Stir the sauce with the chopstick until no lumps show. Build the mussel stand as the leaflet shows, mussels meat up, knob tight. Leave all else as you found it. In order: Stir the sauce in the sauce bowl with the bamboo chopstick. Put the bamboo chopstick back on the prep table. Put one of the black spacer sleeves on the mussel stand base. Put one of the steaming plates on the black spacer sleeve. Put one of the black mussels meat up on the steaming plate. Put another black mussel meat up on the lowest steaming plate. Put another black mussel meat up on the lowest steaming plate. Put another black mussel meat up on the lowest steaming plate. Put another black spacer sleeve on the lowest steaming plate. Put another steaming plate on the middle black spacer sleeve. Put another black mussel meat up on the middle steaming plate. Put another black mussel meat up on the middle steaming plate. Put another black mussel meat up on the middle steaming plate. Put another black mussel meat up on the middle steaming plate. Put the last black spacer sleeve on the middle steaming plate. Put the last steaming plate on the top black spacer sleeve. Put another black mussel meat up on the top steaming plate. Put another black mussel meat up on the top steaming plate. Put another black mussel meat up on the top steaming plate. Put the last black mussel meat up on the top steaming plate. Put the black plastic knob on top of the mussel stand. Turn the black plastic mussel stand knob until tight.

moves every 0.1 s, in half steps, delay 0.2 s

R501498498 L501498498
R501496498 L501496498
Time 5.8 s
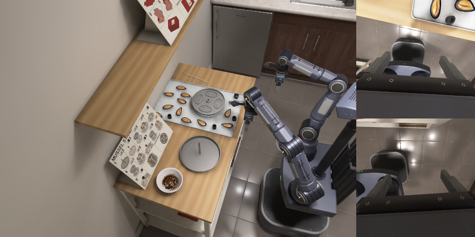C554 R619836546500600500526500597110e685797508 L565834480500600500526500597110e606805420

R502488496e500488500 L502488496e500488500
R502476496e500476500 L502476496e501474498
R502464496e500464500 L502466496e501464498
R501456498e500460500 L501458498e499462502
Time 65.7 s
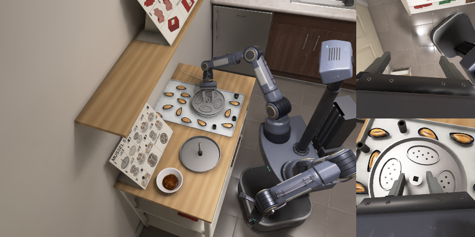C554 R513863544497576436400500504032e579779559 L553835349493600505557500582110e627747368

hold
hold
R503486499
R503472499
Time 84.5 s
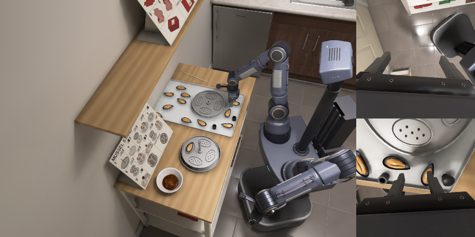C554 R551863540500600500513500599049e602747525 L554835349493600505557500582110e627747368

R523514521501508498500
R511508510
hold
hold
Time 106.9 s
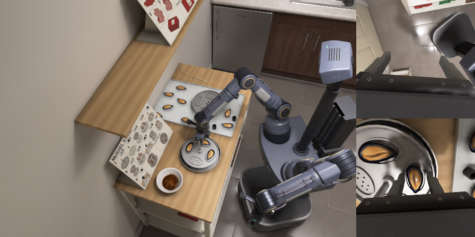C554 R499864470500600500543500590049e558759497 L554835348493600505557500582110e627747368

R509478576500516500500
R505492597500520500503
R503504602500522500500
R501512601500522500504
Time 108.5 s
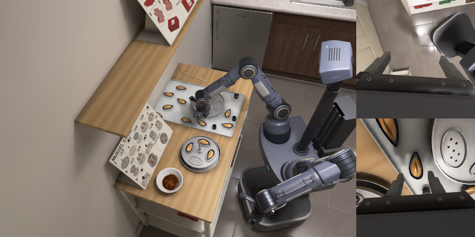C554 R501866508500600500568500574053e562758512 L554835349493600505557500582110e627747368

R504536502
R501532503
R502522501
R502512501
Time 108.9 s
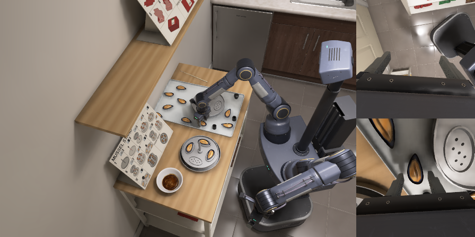C554 R501873508500600500568500574053e559760511 L554835349493600505557500582110e627747368

hold
hold
R503498499502500501480
hold
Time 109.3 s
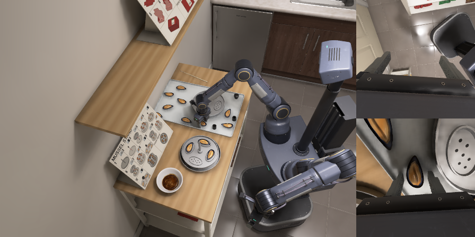C554 R501875508500600500568500574053e557762511 L554835349493600505557500582110e627747368

hold
R502498501
R502496501
R500492500
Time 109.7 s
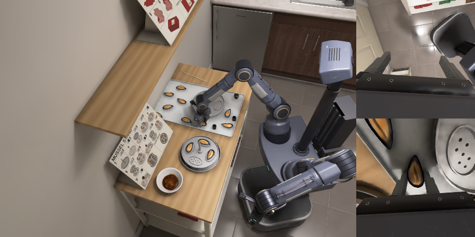C554 R501875508500600501568500574036e557762511 L554835348493600505557500582110e627747368

R500484500500500500496
R502474501
R502466501
R502470501
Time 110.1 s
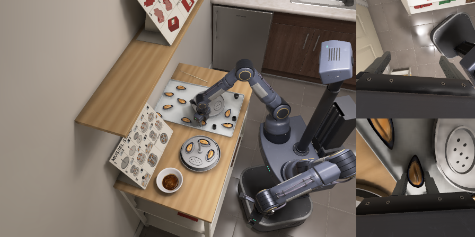C554 R501873508500600501568500574036e558761511 L554835349493600505557500582110e627747368

R502480501
R502490501
hold
hold
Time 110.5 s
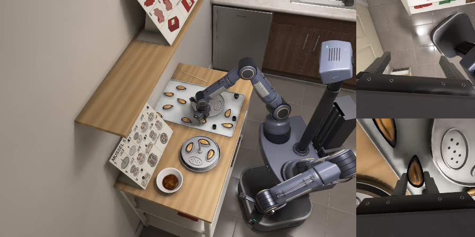C554 R501868508500600501568500574036e561759511 L554835349493600505557500582110e627747368

hold
R499490493
R493480483500498500500
R480474463500496500500
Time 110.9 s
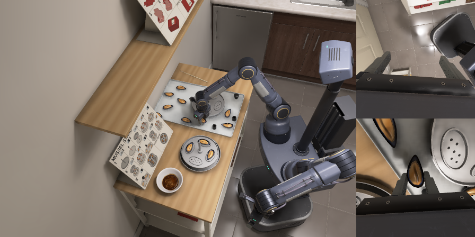C554 R501867508500600501568500574036e561758511 L554835349493600505557500582110e627747368

R470472445500494500500
R461472427499492502500
R454474417499490502500
R452474413500490500500
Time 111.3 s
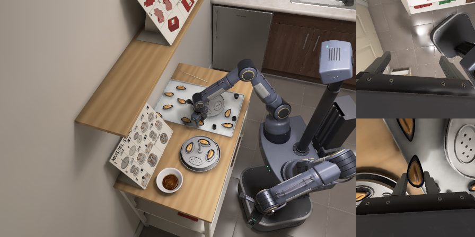C554 R496862499500600501565500576036e560759508 L554835349493600505557500582110e627747368

R452474413500492500500
R454476414500492500500
R454476414499492502500
R454476414499492502500
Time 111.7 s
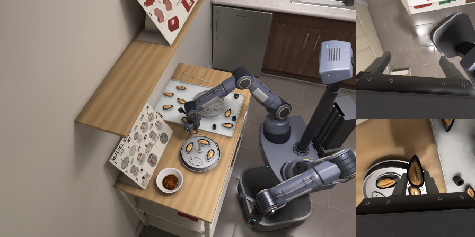C554 R485857480500600501560499580036e554763499 L553835348493600505557500582110e627747368

R458478414498492499500
R473488411498490499500
R492500409499490502500
R523518413499490502500
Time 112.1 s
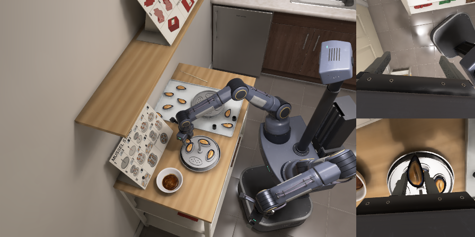C554 R474852458501600500554500584036e545772485 L553835348493600505557500582110e627747368

R550534427500488500500
R562540444500488500500
R562538457499492502500
R548532475499494502500
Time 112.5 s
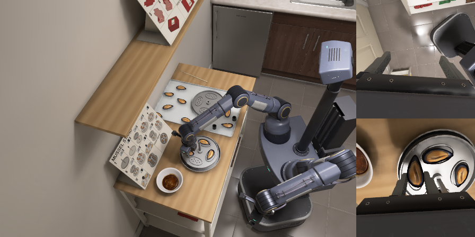C554 R481857443500600500547500588036e546773478 L554835348493600505557500582110e627747368

R530526488
R513524497
R504520500498500499513
R502512501
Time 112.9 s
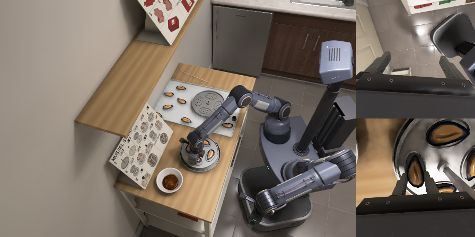C554 R490865437499600500544500590036e549771475 L554835348493600505557500582110e627747368

R501502503500500500500
hold
hold
hold
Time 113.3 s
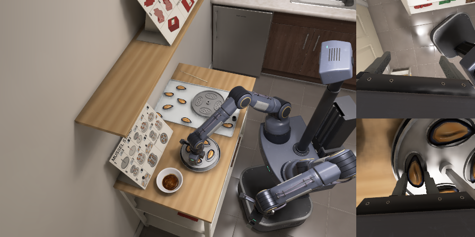C554 R490867437500600500544500590038e549771475 L554835348493600505557500582110e627747368

hold
hold
R502486501
R506474501
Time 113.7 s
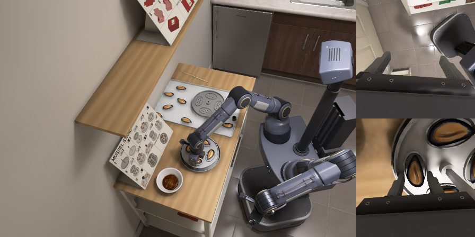C554 R490867437500600500544500590049e549771475 L554835348493600505557500582110e627747368

R529464496503506504500
R554464491506514510500
R572464494508522515500
R582468505512528517500
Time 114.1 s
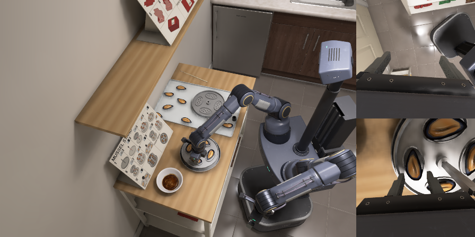C554 R495860436497600502548500588049e555765475 L553835348493600505557500582110e627747368

R577476530513530518500
R566482556514528516500e567456513
R545490585513526513500
R525498602513526513500
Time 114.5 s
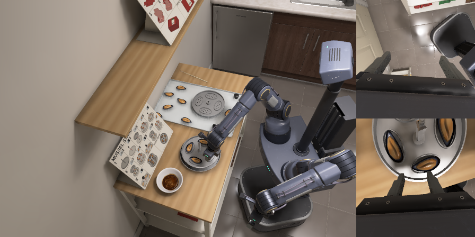C554 R511855442485598513566500575049e571754475 L554835348493600505557500582110e627747368

R512504609513524511500
R511504613513524511500
R511504613514524512500
R511504613517522511500
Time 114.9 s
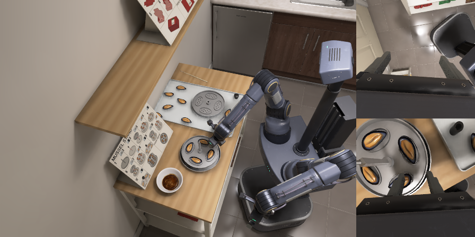C554 R515855465480595526579500562049e578749480 L554835348493600505557500582110e627747368

R511504608516522508500
R511506608516524508500
R510508597516524508500
R509510581514520507500
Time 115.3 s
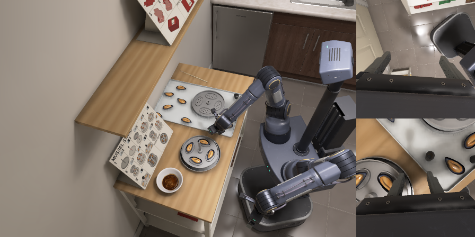C554 R517857489479589540588500547049e581748482 L554835348493600505557500582110e627747368

R508514555511514505500
R504514531505508503500
R502510514
hold
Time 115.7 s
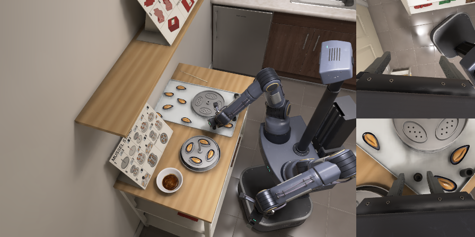C554 R518859501480585549593500537049e580749480 L554835348493600505557500582110e627747368

hold
R503498499
R503500499
R504512502
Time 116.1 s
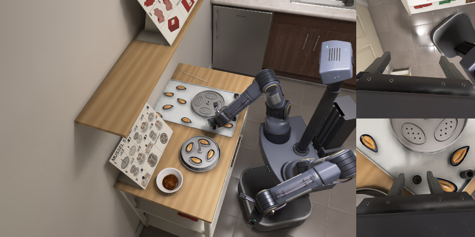C554 R518860502481585549593500537049e579749479 L554835348493600505557500582110e627747368

R504526500
R504538500
R504546500
R504542500
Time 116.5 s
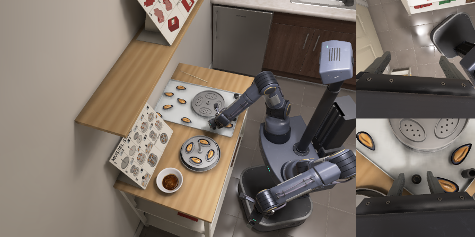C554 R519865501481585549593500537049e575752475 L554835348493600505557500582110e627747368

R502532501
R502516501
hold
hold
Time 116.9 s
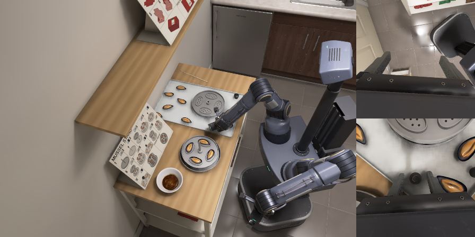C554 R519872501481585549593500537049e571755470 L554835348493600505557500582110e627747368

R501498503500500500460
R501498503500500500460
R502498501500500500460
R502500501500500500460
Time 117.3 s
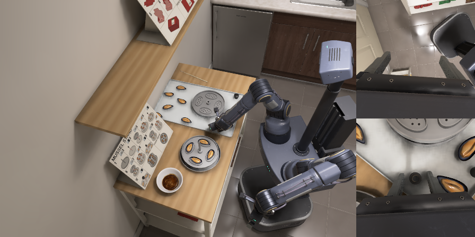C554 R519872501481585549593500537045e571755470 L554835348493600505557500582110e627747368

R502500501499500502470
hold
R502498501500500500500
R502494501
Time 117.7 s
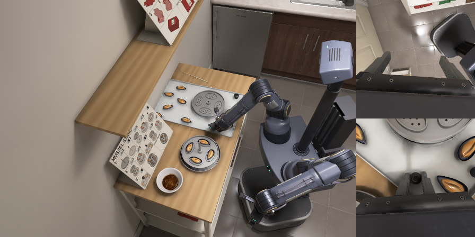C554 R519872501480585549593500537025e571755470 L554835348493600505557500582110e627747368

R501486503
R501474503
R502466501
R502470501
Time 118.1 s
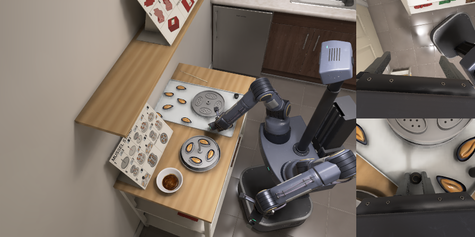C554 R519870501481585549593500537025e572755471 L554835348493600505557500582110e627747368

R502480501
R501490503
hold
hold
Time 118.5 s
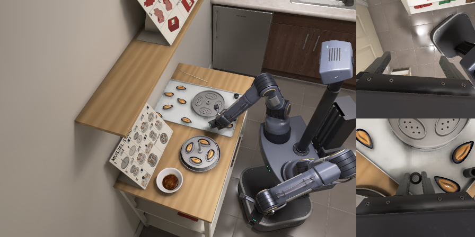C554 R519865501481585549593500537025e576751475 L554835348493600505557500582110e627747368

R502500501
hold
hold
R502486501500496500500
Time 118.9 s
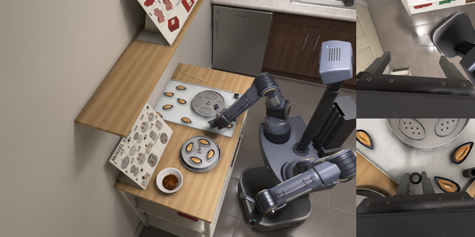C554 R519865501481585549593500537025e576751475 L554835348493600505557500582110e627747368

R501470498500490500500
R496448491500482500500
R489432481500474500500
R477426462500468500500
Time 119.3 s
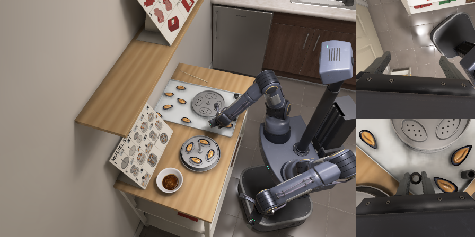C554 R518859500477585548590500544025e581748480 L554835348493600505557500582110e627747368

R467430441502464501500
R461440427502464501500
R454450417500464500500
R453454411500464500500
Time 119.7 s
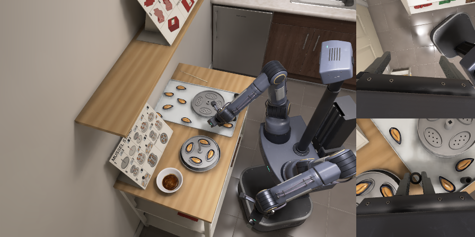C554 R512844488466585541576500565025e588745488 L554835348493600505557500582110e627747368

R453456411499464502500
R454456414499466502500
R454458417499466502500
R462466428500466500500
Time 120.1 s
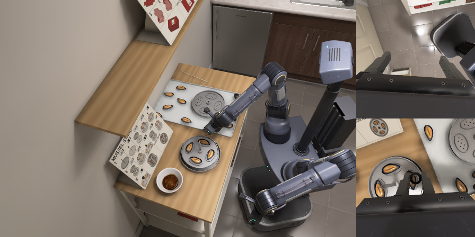C554 R501834469456585530556500583025e586746485 L554835348493600505557500582110e627747368

R471478445498472499500
R479492462497480501500
R487502478499488502500
R495504488
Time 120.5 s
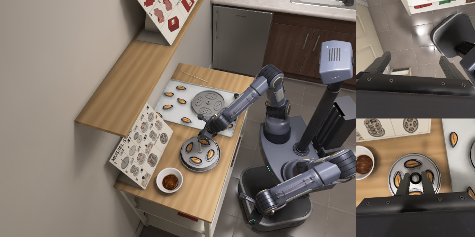C554 R494829456451585520538500593025e583747483 L554835348493600505557500582110e627747368

R501502498500498500500
hold
R503498504
hold
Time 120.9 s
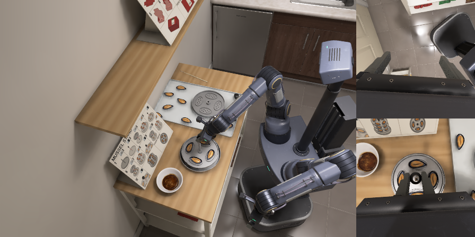C554 R493830454450585519535500594025e582747482 L554835348493600505557500582110e627747368

hold
R501508503
R501518503
R502524501
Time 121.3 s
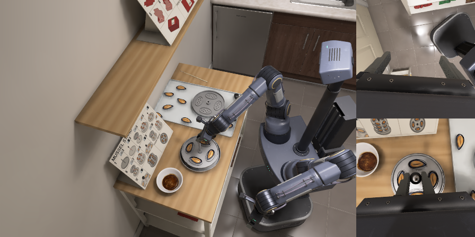C554 R493830454450585518535500594025e582747482 L554835348493600505557500582110e627747368

R502526501
R501526503
R501528503
R504542502
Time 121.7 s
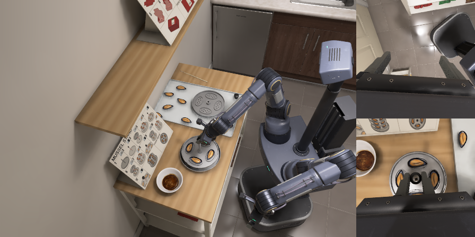C554 R493837454450585519535500594025e580749480 L554835348493600505557500582110e627747368

R502558501
R502568501
R501566503
R501556503
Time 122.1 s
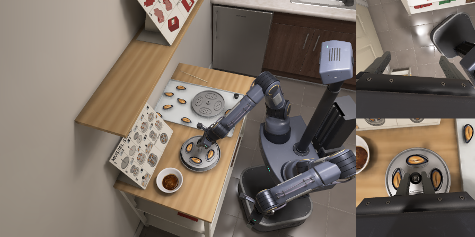C554 R493848454450585519535500594025e577751474 L554835348493600505557500582110e627747368

R502538501
R502526501
R502518501500500500521
R504508502
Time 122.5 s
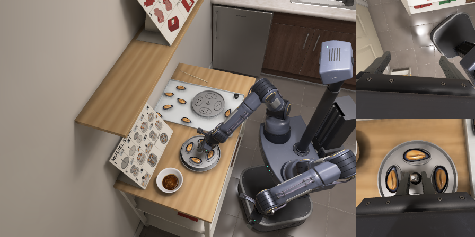C554 R493858454450585519535500594025e574755468 L554835348493600505557500582110e627747368

R502502501
hold
hold
hold
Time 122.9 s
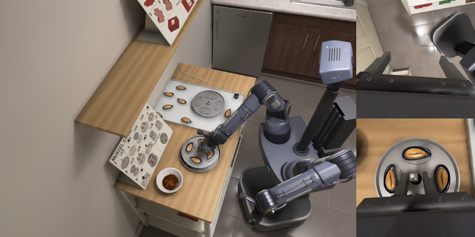C554 R493860454450585519535500594044e573755467 L554835348493600505557500582110e627747368

hold
hold
R512492499
R525480495
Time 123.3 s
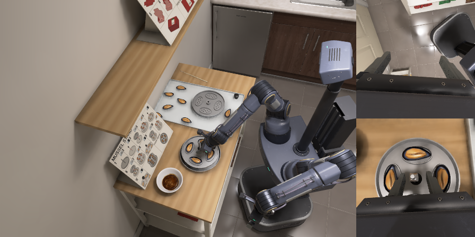C554 R493860454450585519535500594046e573755467 L554835348493600505557500582110e627747368

R537456489499496497500
R539432488498492495500
R530414502496486491500
R515412523496480487500
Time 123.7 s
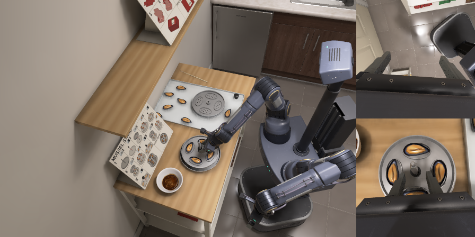C554 R499851452451586517532500595046e580750474 L554835348493600505557500582110e627747368

R509438558497476483500
R511472586498472481500
R514500601498472481500
R516514606499476484500
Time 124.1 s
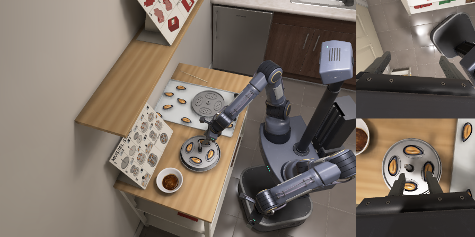C554 R502838463460591506515499599046e583746496 L554835348493600505557500582110e627747368

R515522608501476485500
R515522608501476485500
R516524606501478485500
R518524607500478487500
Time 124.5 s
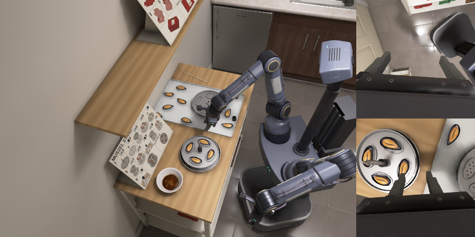C554 R505841483469595500499499600046e585746508 L554835348493600505557500582110e627747368

R517524609503478486500
R515522608503478486500
R513522607504478487500
R515524608505478485503
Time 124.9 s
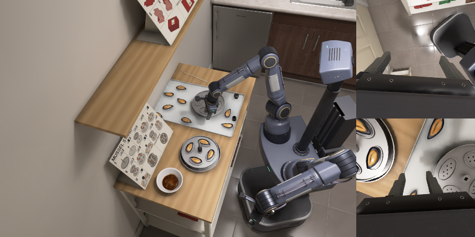C554 R508846506480598497483500598046e586747516 L554835349493600505557500582110e627747368

R516524606505476485500
R516526606505474485500
R516526598507476486500
R513526585506480487503
